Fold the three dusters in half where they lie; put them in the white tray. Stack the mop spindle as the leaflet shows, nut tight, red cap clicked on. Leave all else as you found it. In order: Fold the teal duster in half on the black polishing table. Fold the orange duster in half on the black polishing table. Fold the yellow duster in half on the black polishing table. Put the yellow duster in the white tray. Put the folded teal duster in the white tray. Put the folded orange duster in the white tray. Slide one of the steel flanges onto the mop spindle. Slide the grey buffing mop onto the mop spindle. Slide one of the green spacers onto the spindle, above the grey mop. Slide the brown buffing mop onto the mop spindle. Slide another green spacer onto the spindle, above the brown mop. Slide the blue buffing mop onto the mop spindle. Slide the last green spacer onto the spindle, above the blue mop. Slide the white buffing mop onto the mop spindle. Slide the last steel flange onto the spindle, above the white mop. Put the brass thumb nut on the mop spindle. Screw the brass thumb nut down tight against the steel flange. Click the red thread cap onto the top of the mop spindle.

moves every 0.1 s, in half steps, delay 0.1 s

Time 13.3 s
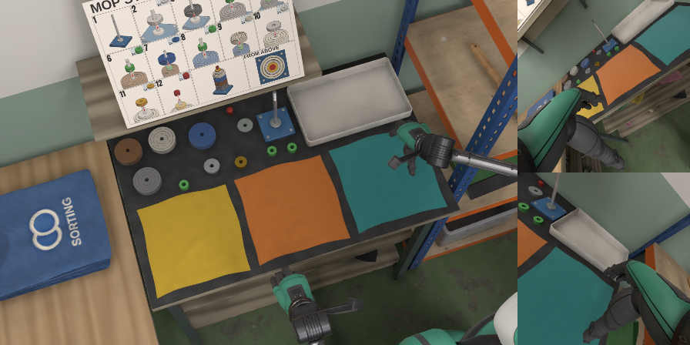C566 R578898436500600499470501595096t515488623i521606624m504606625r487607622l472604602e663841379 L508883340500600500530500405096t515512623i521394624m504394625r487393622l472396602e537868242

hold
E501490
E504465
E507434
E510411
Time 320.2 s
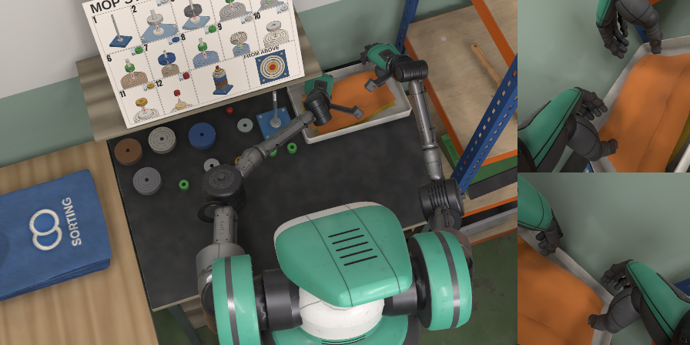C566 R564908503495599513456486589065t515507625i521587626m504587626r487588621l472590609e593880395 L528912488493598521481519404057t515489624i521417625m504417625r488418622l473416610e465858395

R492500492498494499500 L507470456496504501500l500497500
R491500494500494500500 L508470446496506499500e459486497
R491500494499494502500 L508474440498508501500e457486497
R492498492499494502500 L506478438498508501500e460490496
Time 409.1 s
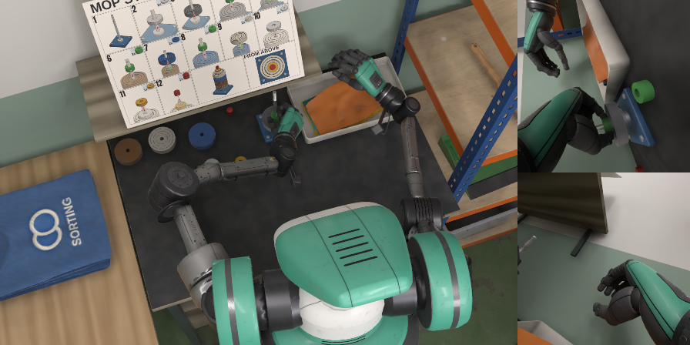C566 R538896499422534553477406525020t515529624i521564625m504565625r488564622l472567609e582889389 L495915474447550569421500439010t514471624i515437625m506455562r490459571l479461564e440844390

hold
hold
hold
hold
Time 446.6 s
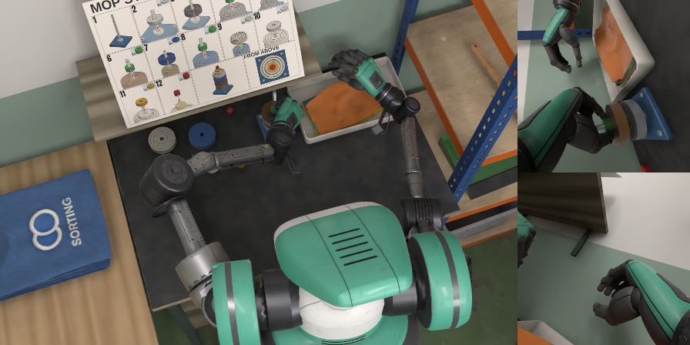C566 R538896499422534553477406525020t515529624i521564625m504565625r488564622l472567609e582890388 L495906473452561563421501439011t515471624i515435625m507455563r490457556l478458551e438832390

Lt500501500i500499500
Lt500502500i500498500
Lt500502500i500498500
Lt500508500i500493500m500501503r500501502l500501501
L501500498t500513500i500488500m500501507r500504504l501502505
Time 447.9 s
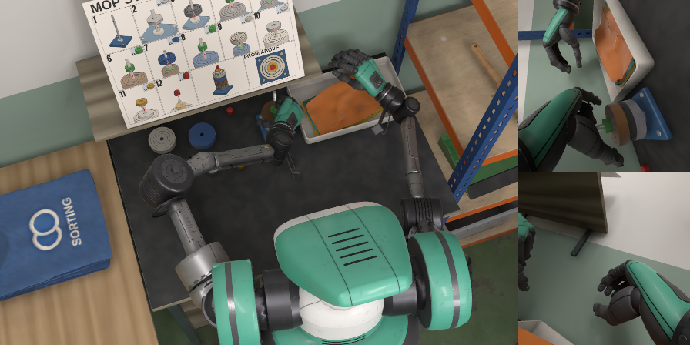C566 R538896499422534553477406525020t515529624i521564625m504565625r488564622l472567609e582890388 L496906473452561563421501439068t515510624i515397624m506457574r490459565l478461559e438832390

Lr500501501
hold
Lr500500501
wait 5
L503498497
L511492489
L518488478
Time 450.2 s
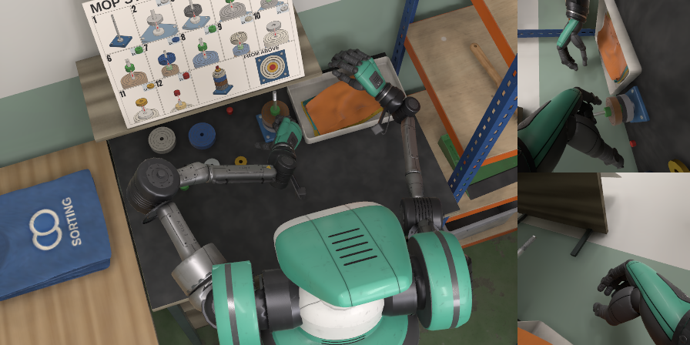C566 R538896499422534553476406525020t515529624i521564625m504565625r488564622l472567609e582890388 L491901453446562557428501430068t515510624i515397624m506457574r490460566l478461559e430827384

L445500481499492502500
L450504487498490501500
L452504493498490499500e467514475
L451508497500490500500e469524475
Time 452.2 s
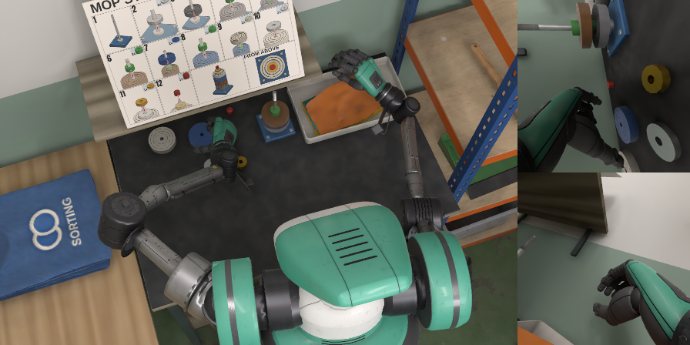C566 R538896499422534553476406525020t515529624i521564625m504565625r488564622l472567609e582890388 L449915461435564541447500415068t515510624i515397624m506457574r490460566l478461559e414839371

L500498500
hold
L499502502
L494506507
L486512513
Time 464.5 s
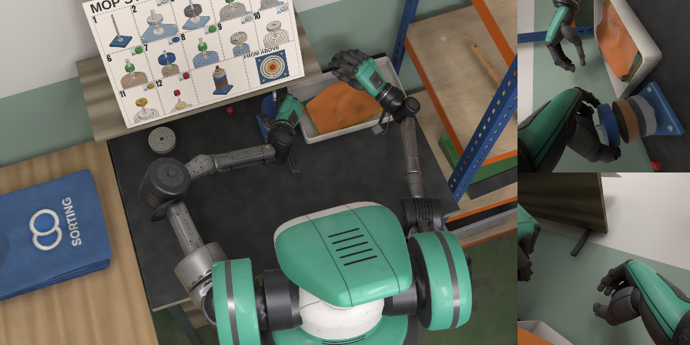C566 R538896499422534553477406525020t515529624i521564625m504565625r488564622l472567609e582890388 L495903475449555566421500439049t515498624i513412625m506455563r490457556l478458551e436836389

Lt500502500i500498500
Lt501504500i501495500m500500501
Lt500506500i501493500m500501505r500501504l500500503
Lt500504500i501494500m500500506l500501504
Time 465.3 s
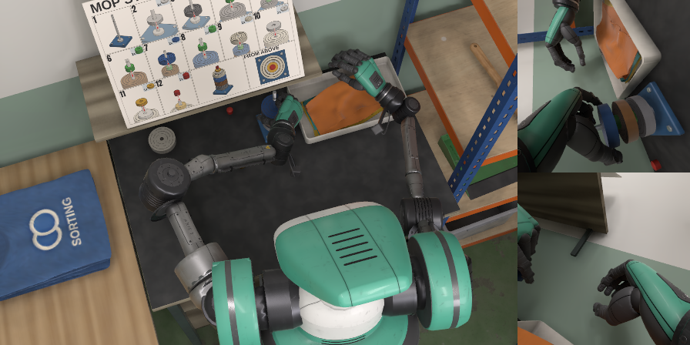C566 R538896499422534553477406525020t515529624i521564625m504565625r488564622l472567609e582890388 L495903475449555566421500439059t515504624i515403625m506456572r490460564l479460557e436836389

Lr500500502
hold
L509496490l501501501
L519494476
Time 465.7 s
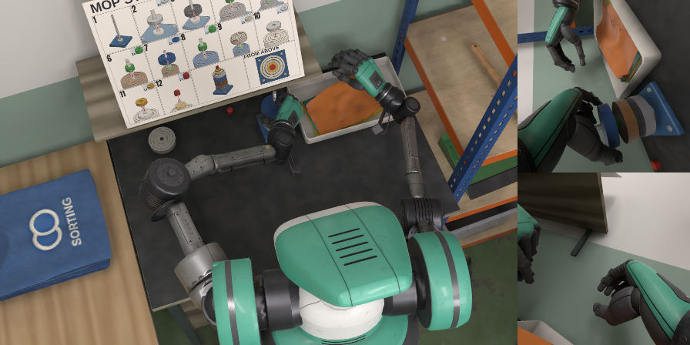C566 R538896499422534553476406525020t515529624i521564625m504565625r488564622l472567609e582890388 L496903474449555566421500439059t515504624i515403625m506456574r490460566l478461559e436836389

L523492467
L524492465
L522488464
L519486466
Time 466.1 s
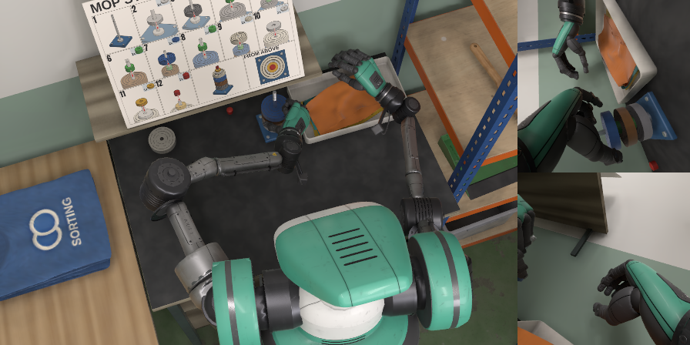C566 R538896499422534553477406525020t515529624i521564625m504565625r488564622l472567609e582890388 L501901467449555566421500439059t515504624i515403625m506456574r490460566l479461560e437835389

L512490478
L505496491
hold
hold
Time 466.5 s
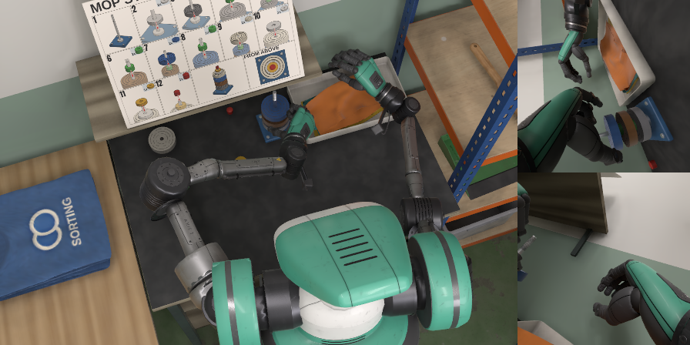C566 R538896499422534553477406525020t515529624i521564625m504565625r488564622l472567609e582890388 L502900464449555566421500439059t515504624i515403625m506456574r490460566l479461560e437835389

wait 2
L494496482t500495500i500505500e493490496
L486492465t500489500i500511500e482486489
L477492461t499487500i500512500
L472492464t499488500i500512500
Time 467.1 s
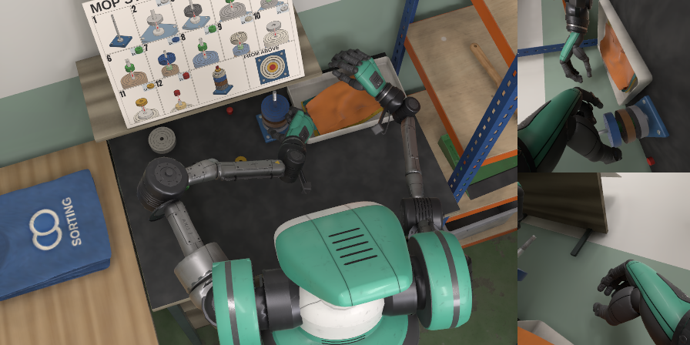C566 R538896499422534553477406525020t515529624i521564625m504565625r488564622l472567609e582889389 L501899459449555566421500439047t515496624i515411625m506456574r490460566l479461560e433833387

L465498468t500488500i500511500
L460502471t500497500i500503500r500500499
L456506472498500499500t501492499i501508499m500500498r500500498l500500498
L451506473497500497500t500499500i500503500m500500501r500500499l500499500e456494463
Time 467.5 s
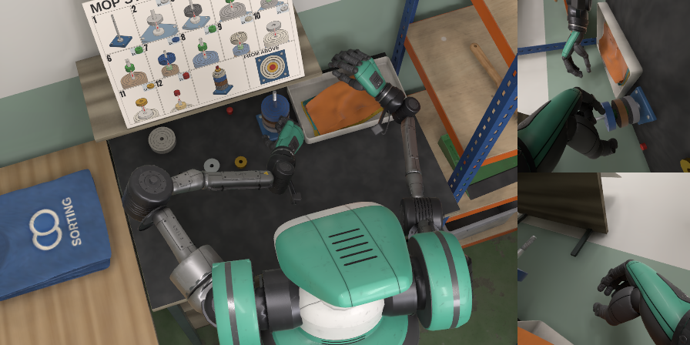C566 R538896499422534553477406525020t515529624i521564625m504565625r488564622l472567609e582889389 L493899452449555566421500439031t515485624i515422625m506456574r490460566l479461560e425833381

L445508473495498497500t500502500i500500501m500500501r500500501l500500501e455492459
L443508474493498496500t500495500i500506500m500501500r500499500l501500500
L439512473493500496500t500498500i500501500m500501500r500500501l500501500
L439514473495500497500m500500501
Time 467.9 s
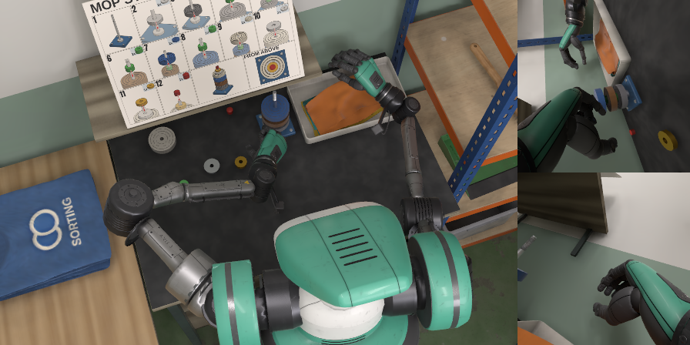C566 R538896499422534553477406525020t515529624i521564625m504565625r488564622l472567609e582889389 L481901446450559563421500439024t515481624i515427626m506457574r490460566l479461559e414833371

L437516473495500497500i500497500e448520430
L435516472495500497500t500501500e452524425
L435516472497500497500l500499500e457528420
L434516474e465522422
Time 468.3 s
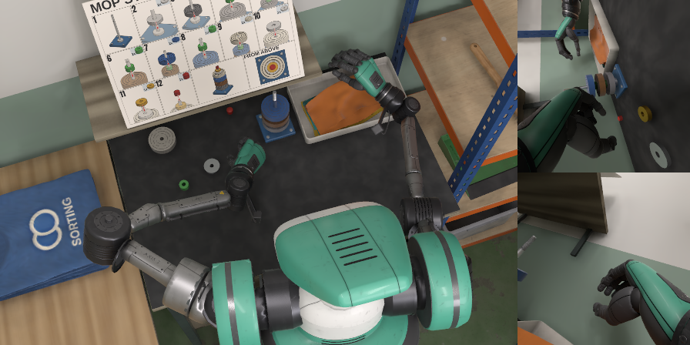C566 R538896499422534553477406525020t515529624i521564625m504565625r488564622l472567609e582890388 L468905440453563561421500439026t515481624i515425625m506456575r490460566l478462559e404837355

L437518473e472516426
L439522473e478518428
L439522473e482518427
L438522475
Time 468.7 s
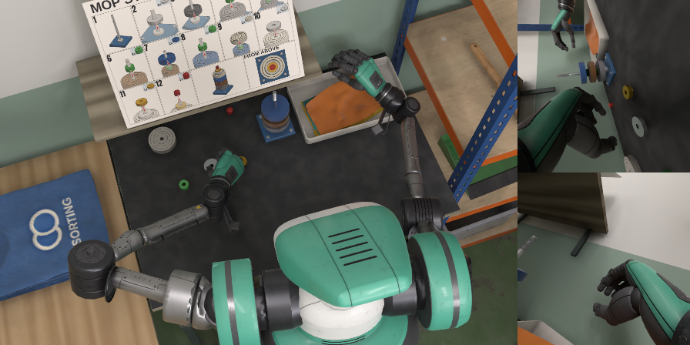C566 R538896499422534553477406525020t515529624i521564625m504565625r488564622l472567609e582890388 L455909434453564561421500439026t515482624i515425625m506456575r490460567l478461559e399841339

L442524476
L446524477
L450524478
L453522481
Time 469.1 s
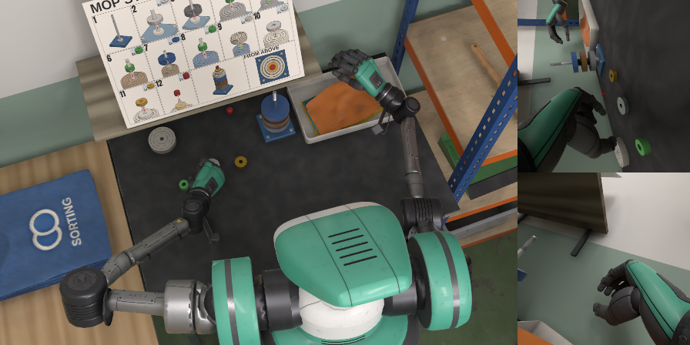C566 R538896499422534553477406525020t515529624i521564625m504565625r488564622l472567609e582890388 L443914429453564561421500439026t515482624i515425625m506456575r490460567l478461559e398842327

L457520482
L462516486
L480510490
L493504496
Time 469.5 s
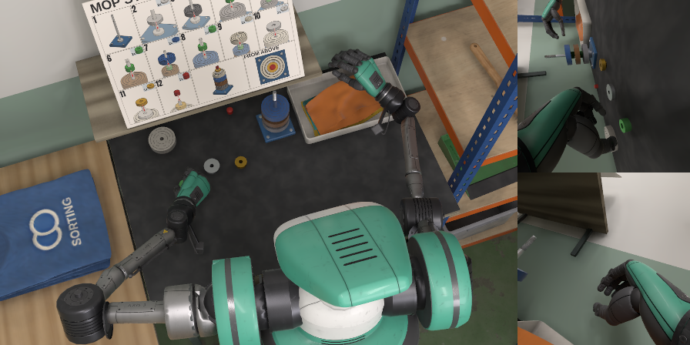C566 R538896499422534553476406525020t515529624i521564625m504565625r488564622l472567609e582890388 L434918426453564561421500439026t515482624i515425625m506456575r490460567l478461559e398842322

L500500500499498502500
hold
hold
L499506504
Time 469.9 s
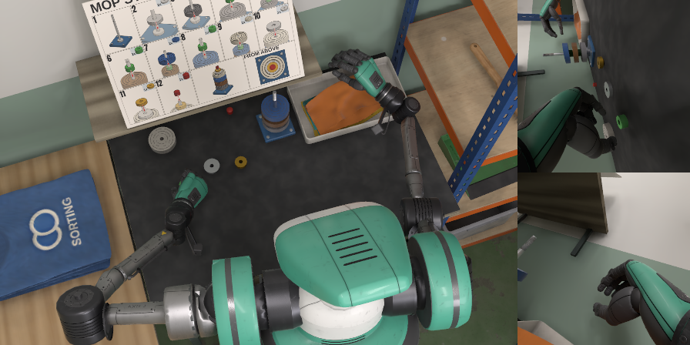C566 R538896499422534553477406525020t515529624i521564625m504565625r488564622l472567609e582890388 L434918426452564561421500438026t515482624i515425625m506456575r490460567l478461559e398842322

L495514509499500498500
L495518509
L496518507
L497520505
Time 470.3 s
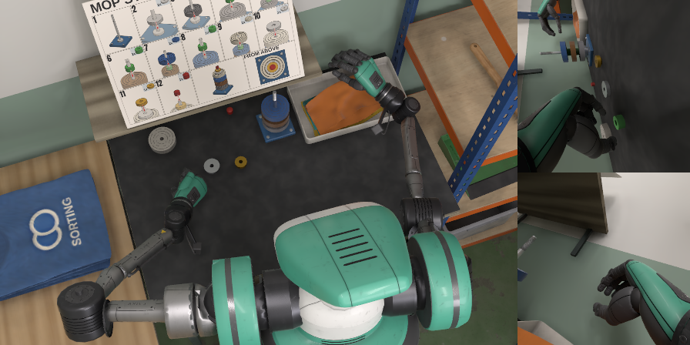C566 R538896499423534553476406525020t515529624i521564625m504565625r488564622l472567609e582890388 L433921427453565560421500438026t515482624i515425625m506456575r490460567l478461559e398843325

L499520502
L500512500
L500504500500502500500
L500500500
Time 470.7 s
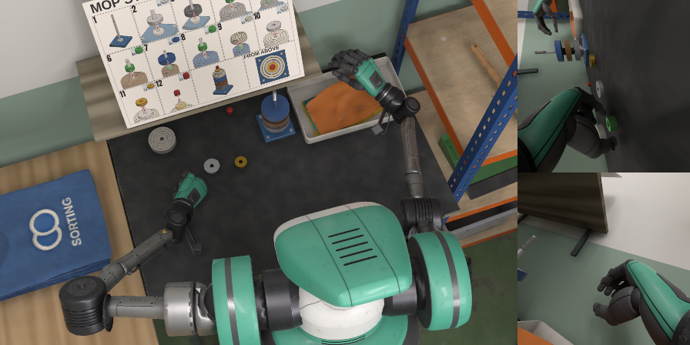C566 R538896499422534553476406525020t515529624i521564625m504565625r488564622l472567609e582890388 L433925428453564560421500438026t515482624i515425625m506456575r490460567l478461559e398843327

hold
hold
L500502500
L500506500
L498508499500498500500
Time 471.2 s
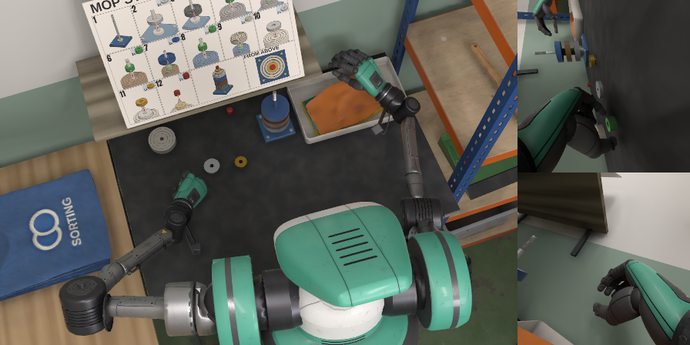C566 R538896499422534553477406525020t515529624i521564625m504565625r488564622l472567609e582890388 L433925428453565561421500439026t515482624i515425625m506456575r490460567l478461559e398843328

L498506499
L500504500
hold
hold
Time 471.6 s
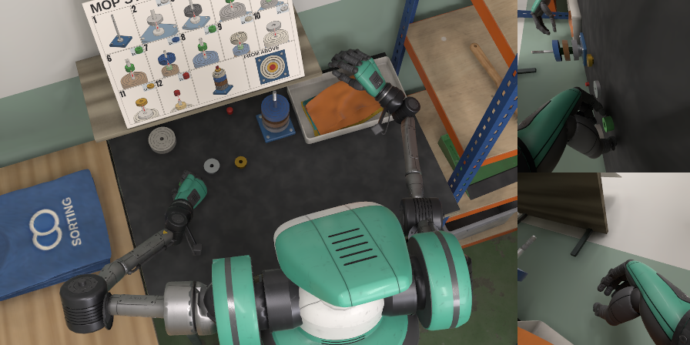C566 R538896499422534553476406525020t515529624i521564625m504565625r488564622l472567609e582890388 L433927428453565560421500438026t515482624i515425625m506456575r490460567l478461559e398844328

hold
Lt500495500i500506500
Lt500489500i500511500
Lt500497500i500503500m500500499r500500499l501500500
Lt501492499i501507499m500500498r500500498l501500499
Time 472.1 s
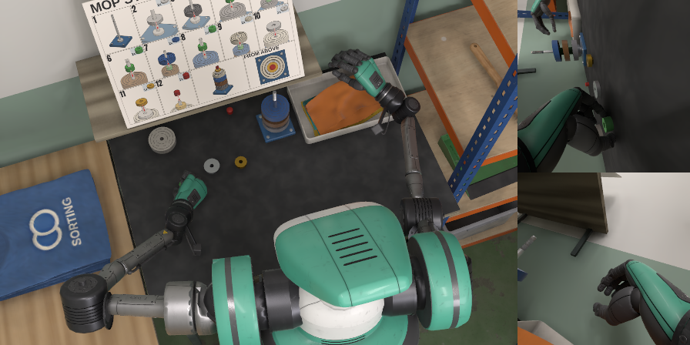C566 R538896499422534553477406525020t515529624i521564625m504565625r488564622l472567609e582890388 L433927428453565560421500438015t515474624i515432626m506456575r490460566l478461559e398844328

Lt500498500i500504500m500500499r500500499l501500500
Lt500497500m500500501
Lt500499500i500502499m500500501
Lt501493498i501507497m500500498r500499499l500500499
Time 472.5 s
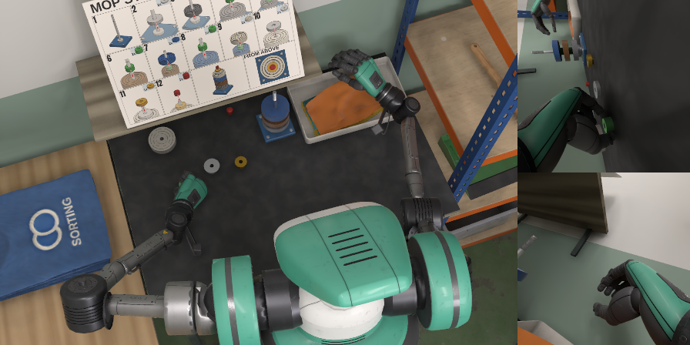C566 R538896499422534553477406525020t515529624i521564625m504565625r488564622l472567609e582890388 L433927428453565560421500438012t515473624i516435626m506457574r490460565l479461559e398844328

Lt501488496i501511496m500500497r500500497l500500497
Lt501490497i501509497m500500497
Lt501490498i501509498m500500497r500500497l501500497
Lm500500497r500500497
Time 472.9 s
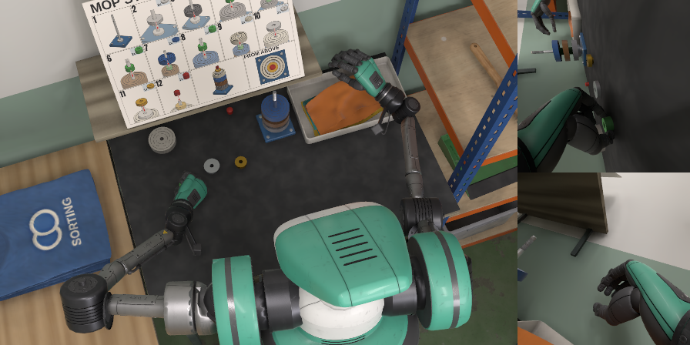C566 R538896499422534553477406525020t515529624i521564625m504565625r488564622l472567609e582890388 L433927428453565560421500438010t515471623i516436624m506456571r490460562l479461556e398844328

Lm500500497l500499498
Lt500490497i501511497m500500497r500500497l500500498
hold
Lm500500497r500499497l500499498
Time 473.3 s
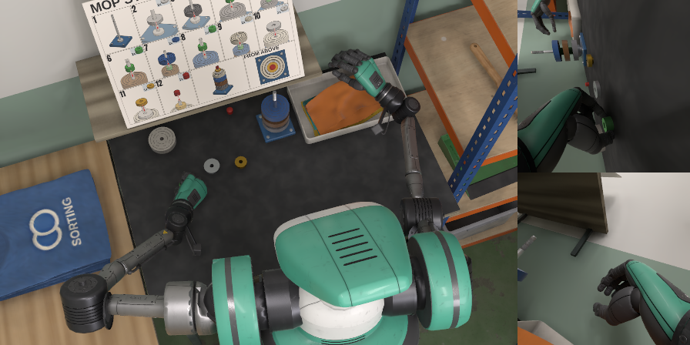C566 R538896499422534553476406525020t515529624i521564625m504565625r488564622l472567609e582890388 L433927428453565560421500438010t515471624i515436625m506456567r490460559l479460553e398844328

hold
Lm500500497l500499498
Lm500499498r499499499l500499499
hold
hold
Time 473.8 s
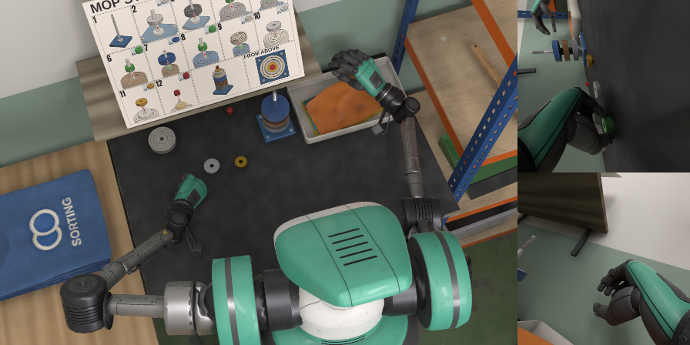C566 R538896499422534553476406525020t515529624i521564625m504565625r488564622l472567609e582890388 L433927428453565560421500438010t515471624i515436625m506455563r490459557l478458551e398844328

L501484498r500498499
L501470496
L501462496
L501462498
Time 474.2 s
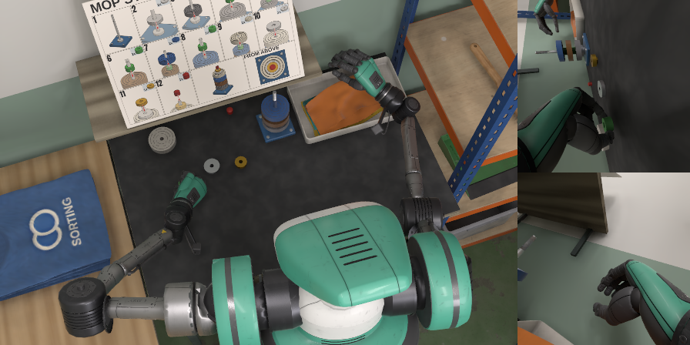C566 R538896499422534553477406525020t515529624i521564625m504565625r488564622l472567609e582890388 L433922427453565560421500438010t515471624i515436625m506455563r490457556l478458551e398843325

L502464501
L508466502
L516466508
L524466512
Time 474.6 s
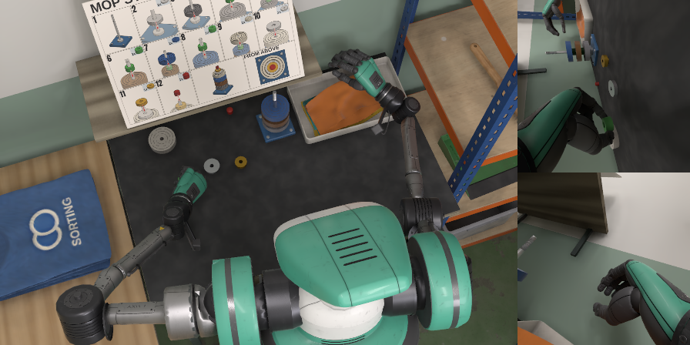C566 R538896499422534553477406525020t515529624i521564625m504565625r488564622l472567609e582890388 L434914428453565560421500438010t515471624i515436625m506455563r490457556l478458551e398842322

L533466515
L539468517
L546468523
L551468526
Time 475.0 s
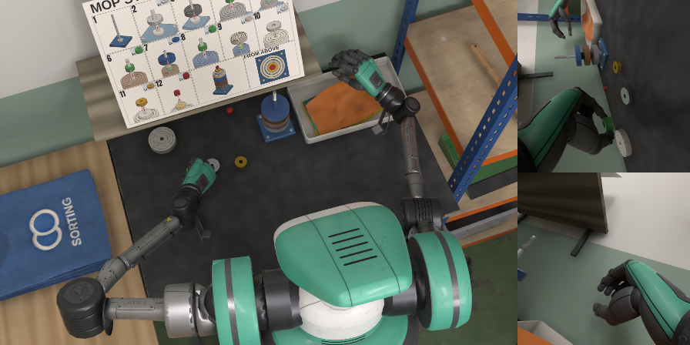C566 R538896499423534553476406525020t515529624i521564625m504565625r488564622l472567609e582890388 L443907432453565560421500438010t515471624i515436625m506455563r490457556l478458551e398842328

L555468527
L557468528
L557466528e509484560
L555464527
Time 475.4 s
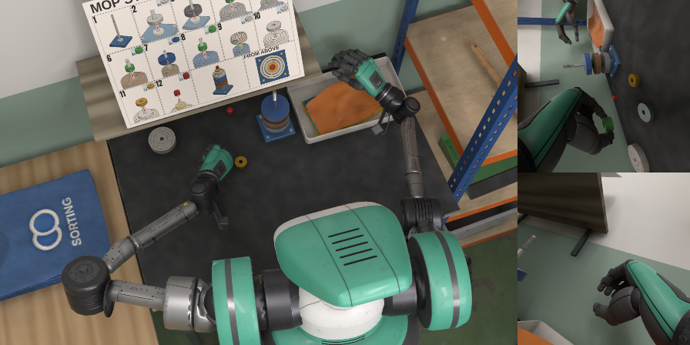C566 R538896499423534553476406525020t515529624i521564625m504565625r488564622l472567609e582890388 L454900438453565560421500438010t515471624i515436625m506455563r490457556l478458551e399840340

L551464526
L547464525
L547462527
L547462527
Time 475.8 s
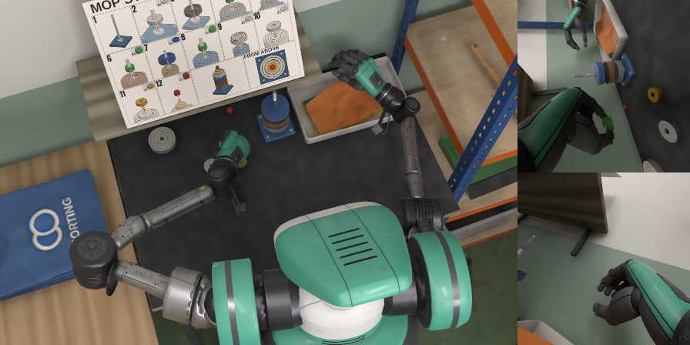C566 R538896499423534553476406525020t515529624i521564625m504565625r488564622l472567609e582890388 L465893444452564560421500438010t515471624i515436625m506455563r490457556l478458551e403837352

L547462525
L547464525501502498500
L545466526e527478545
L544468528
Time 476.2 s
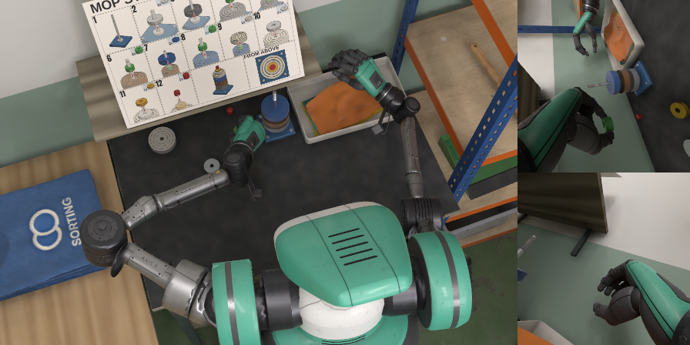C566 R538896499423534553476406525020t515529624i521564625m504565625r488564622l472567609e582890388 L475885450453565560421500439010t515471624i515436625m506455563r490457556l478458551e408833362

L542470530
L542476530
L540480529
L539482531
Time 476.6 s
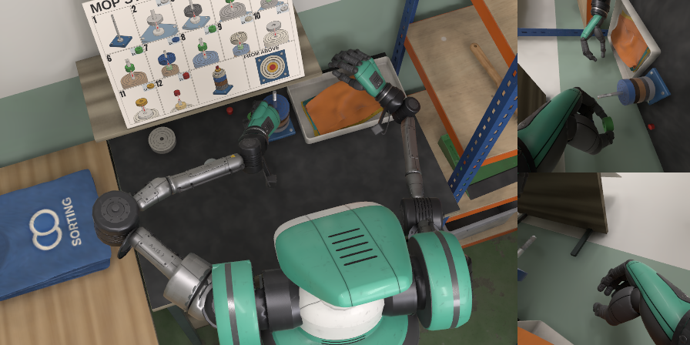C566 R538896499423534553477406525020t515529624i521564625m504565625r488564622l472567609e582890388 L483880456453564560421500439010t515471624i515436625m506455563r490457556l478458551e415830371

L534484534
L532488535
L530490537
L526494536
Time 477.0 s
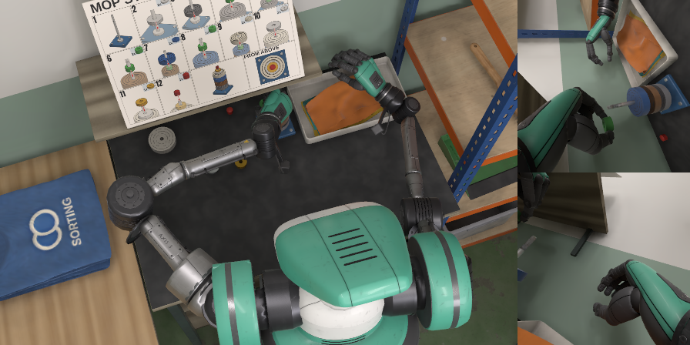C566 R538896499423534553476406525020t515529624i521564625m504565625r488564622l472567609e582890388 L490877464453564560421500438010t515471624i515436625m506455563r490457556l478458551e422829378

L520498534e531496525
L518502534e529494522
L514504533
L509504529
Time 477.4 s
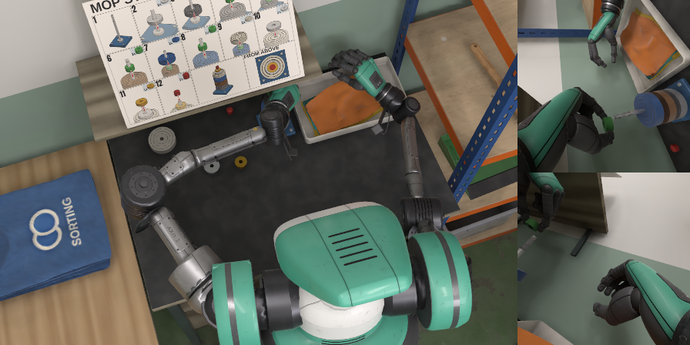C566 R538896499423534553477406525020t515529624i521564625m504565625r488564622l472567609e582890388 L494877472453564560421500438010t515471624i515436625m506455563r490457556l478458551e428828383

L506502518
hold
hold
hold
hold
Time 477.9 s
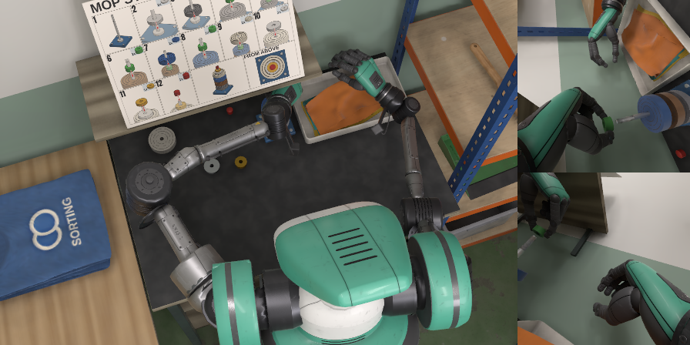C566 R538896499422534553477406525020t515529624i521564625m504565625r488564622l472567609e582890388 L495878474453564561421500439010t515471624i515436625m506455563r490457556l478458551e429829384

hold
L500504500
L500508500
L500512500
L500512500
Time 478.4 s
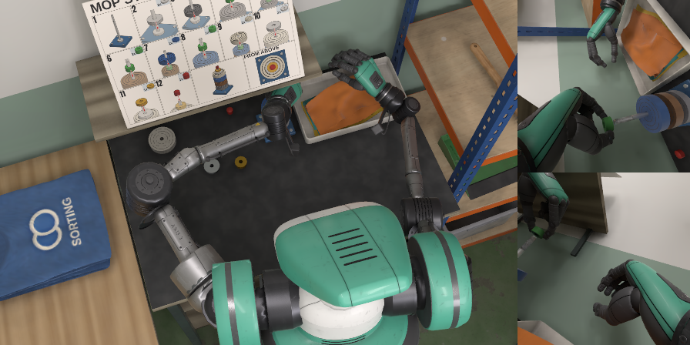C566 R538896499422534553477406525020t515529624i521564625m504565625r488564622l472567609e582890388 L495879474453564561421500439010t515471624i515436625m506455563r490457556l478458551e429830384

L500510500
L501510498
L501510498
L500510500
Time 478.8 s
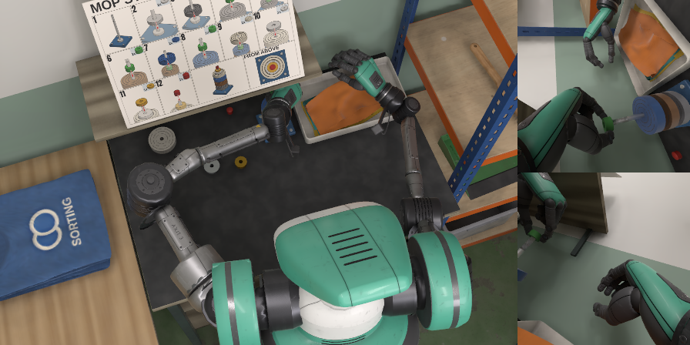C566 R538896499422534553477406525020t515529624i521564625m504565625r488564622l472567609e582890388 L495882474453564561421500439010t515471624i515436625m506455563r490457556l478458551e429831385

L500510500
L500512500
L501508498
Lt499490497
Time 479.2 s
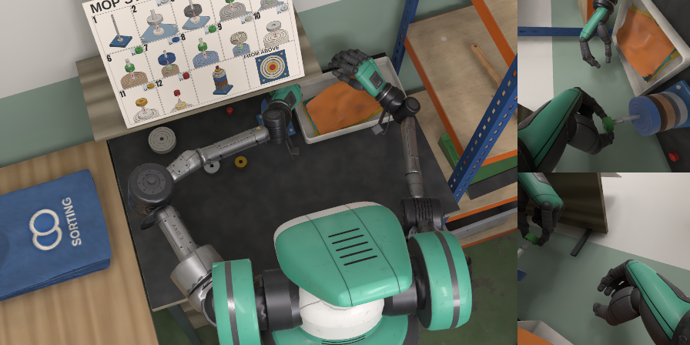C566 R538896499422534553476406525020t515529624i521564625m504565625r488564622l472567609e582890388 L495884474453564561421500439010t515471624i515436625m506455563r490457556l478458551e430832385

L500500500
hold
hold
L501504498505500503500
